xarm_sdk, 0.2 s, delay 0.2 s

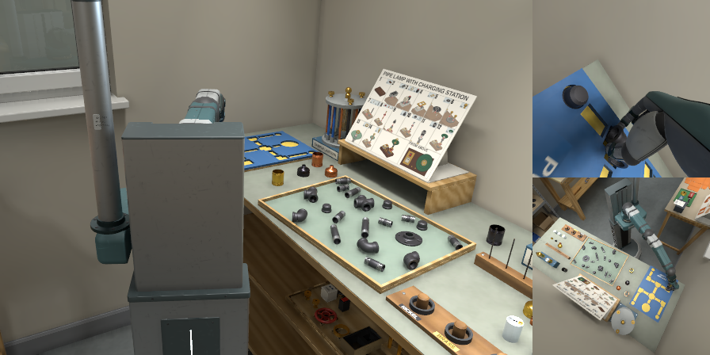R 875 -77 31, 11 -32 -94, 94 33 0, 14, tips 15 26 124, 15 65 125, 7 45 62. Base. Camera -1052 -62 743, 91 -10 -41, -10 -99 3
arm.set_servo_cartesian([874.6, -76.5, 31.2, -180.0, 19.9, 109.3])
arm.set_gripper_position(120)
arm.move_thumb(15.3, 26.4, 124.0)
arm.move_index(15.3, 65.3, 125.3)
arm.move_middle(6.6, 44.6, 62.5)
base.move(0.0, 0.0, 0.0)

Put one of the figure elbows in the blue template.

arm.set_servo_cartesian([871.5, -75.4, 32.1, -179.9, 20.0, 109.3])
arm.set_gripper_position(1)
arm.move_thumb(16.5, 45.2, 118.4)
arm.move_index(18.2, 46.4, 119.3)
arm.move_middle(6.6, 44.6, 62.4)
